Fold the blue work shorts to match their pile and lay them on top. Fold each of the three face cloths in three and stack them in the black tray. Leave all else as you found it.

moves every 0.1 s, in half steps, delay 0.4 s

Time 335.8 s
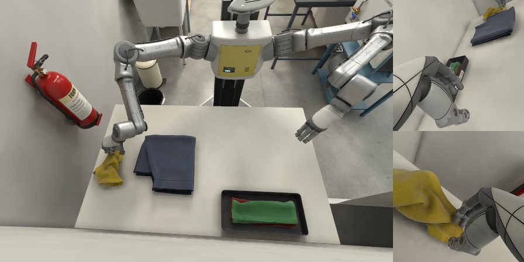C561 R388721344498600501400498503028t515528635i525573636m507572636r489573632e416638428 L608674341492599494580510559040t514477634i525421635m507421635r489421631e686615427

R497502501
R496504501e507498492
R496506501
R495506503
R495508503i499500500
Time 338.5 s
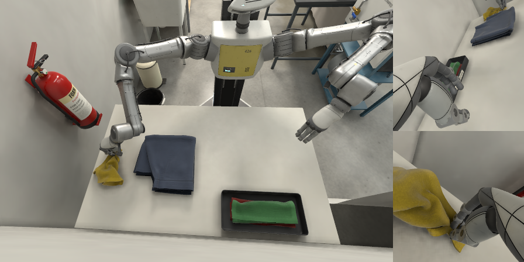C561 R383725344497600500400497503000t517542635i524558635m506553636r489552632e416640426 L608674341492599494580510559040t514477634i525421635m507421635r489421631e686615427

Rt503525491i498490495m500493496
Rt504534485i496486492m499491494
Rt504530486i496486493m499492495
Rt503528487
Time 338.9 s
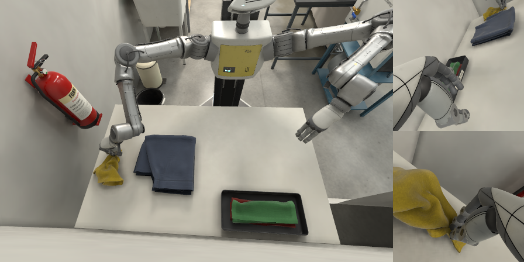C561 R383725344497600500400497503000t517542635i525554636m506552636r489551631e416640426 L608674341492599494580510559040t514477634i525421635m507421635r489421631e686615427

Rt503527487
R499500502t501515493i503489496m501504501r500508501
R499498502t497488500i505509500m501526505r499526503
R499492502t494467501i504529500m501534503r500535500
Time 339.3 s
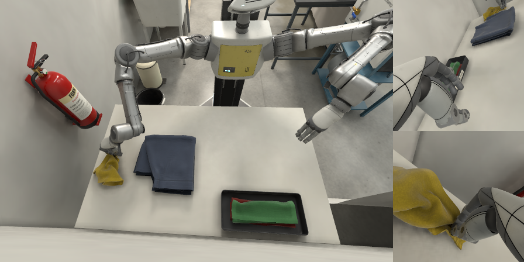C561 R383725344498600500400498503000t518548634i519558636m505548633r489551631e416640426 L608674341492599494580510559040t514477634i525421635m507421635r489421631e686615427

R501488503i501527500m500531501r500526499
R501484503t496473499i501526498m500521498r500511498
R501480503t498489499i500509499m500511499r500506499
R501480503t499496499i500503500m500505500
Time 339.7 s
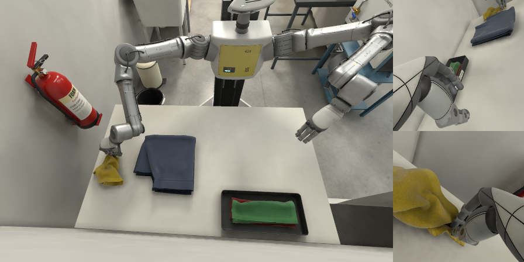C561 R383725344498600500400498503002t518544633i524562636m506562636r488569634e416640426 L608674341492599494580510559040t514477634i525421635m507421635r489421631e686615427

R501480503m500501500
R499482502i500499500
R499482502i500499500
R499482502
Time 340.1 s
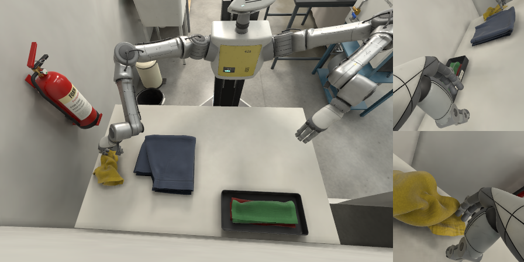C561 R383721344498600500400498503063t512512634i525591635m506590635r488590631e416638428 L608674341492599494580510559040t514477634i525421635m507421635r489421631e686615427

R501480503
R499480502
R499482504
R499482504
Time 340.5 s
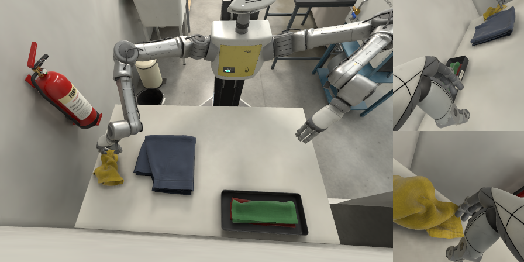C561 R383718344498600500400498503062t512512634i525590635m506590635r489590631e416637428 L608674341492599494580510559040t514477634i525421635m507421635r489421631e686615427

R499484504
R499486504
R499490504
R499492502
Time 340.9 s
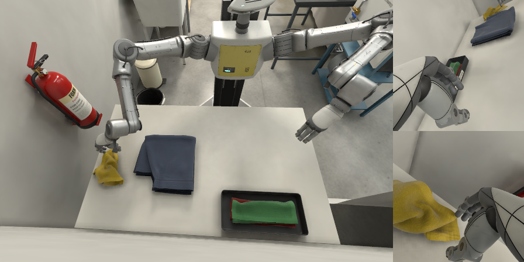C561 R383715344498600500400498503062t512512634i525590636m506590635r489590631e416636429 L608674341492599494580510559040t514477634i525421635m507421635r489421631e686615427

hold
hold
hold
hold
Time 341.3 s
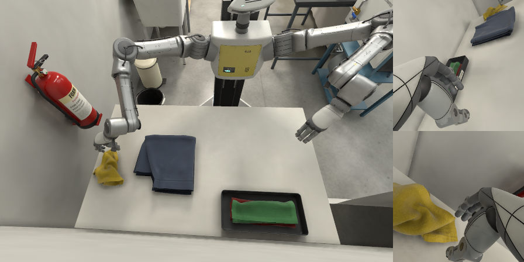C561 R382713344498600500400498503062t512512634i525590636m506590635r489590631e415636430 L608674341492599494580510559040t514477634i525421635m507421635r489421631e686615427

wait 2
R496500501t500497500i500503500m500503500r500503500
R490504499
R484508497500498500500
R482510496e507504485
R480512496
R483514495497498501500
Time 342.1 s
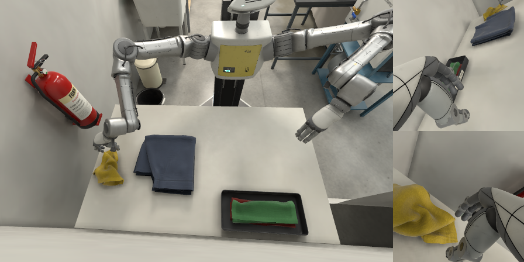C561 R381713344498600500400498503066t512510634i525592636m506592635r488593631e416636430 L608674341492599494580510559040t514477634i525421635m507421635r489421631e686615427

R488518498
R492518499
R496520501
R497522501500500500500
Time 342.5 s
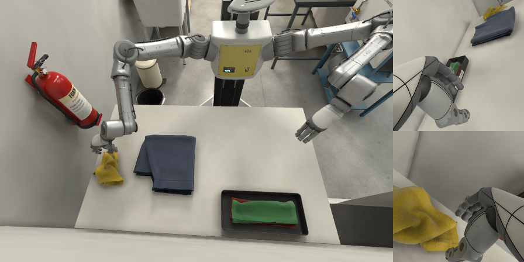C561 R377717343498600500400498501067t512509634i525592636m506593635r488593631e416637428 L608674341492599494580510559040t514477634i525421635m507421635r489421631e686615427

R497522501
R499522502
R502518501
R502514501
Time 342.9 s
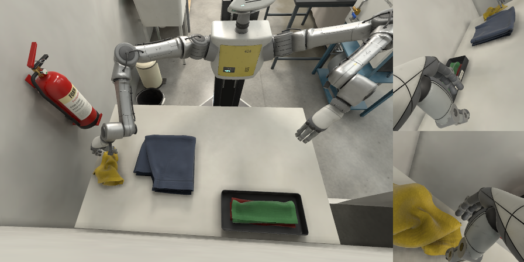C561 R376721342498600500400498501067t512509634i525592636m506593635r488593631e416640427 L608674341492599494580510559040t514477634i525421635m507421635r489421631e686615427

hold
hold
hold
Rt500503500i500499500m500498500r500498500
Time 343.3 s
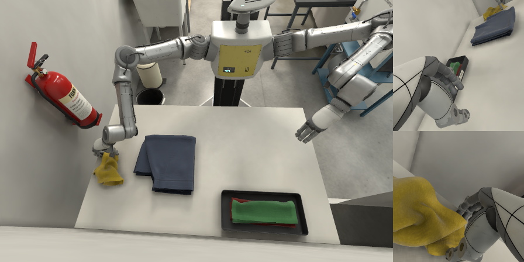C561 R375725342498600500400498501067t512509634i525592636m506593635r488593631e416642425 L608674341492599494580510559040t514477634i525421635m507421635r489421631e686615427

R503500503t501506500i500495500m500495500r500495500
R506500502
Rt501505500i500495500m500495500r500495500
R504500501t501505500i500495500m500495500r500495500
R504500501i500495500m500495500r500495500
R506500502t501504500i500495500m500495500r500495500
